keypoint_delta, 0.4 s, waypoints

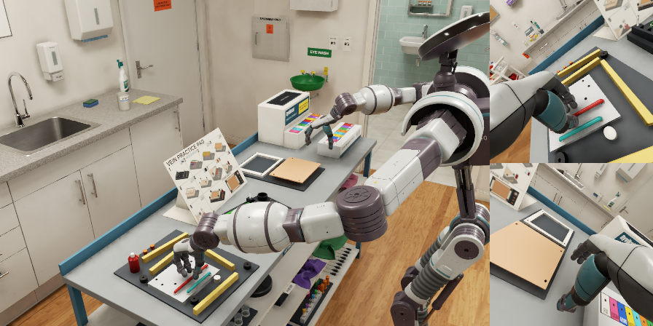R 351 892 2016, 0 100 0, -85 0 53, 100, tips 22 -2 153, 30 119 155, 6 119 154. L -207 968 1150, 0 100 -1, 82 0 -58, 17, tips 21 -39 153, 33 -76 155, 9 -76 154. Base. Camera 1023, -1 44 90, 100 3 0

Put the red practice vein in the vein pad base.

R501499500496501503502501497t500500500i500500500m500499500 L500512500497501502504501497t500500500i500500500m500501500 B500500500
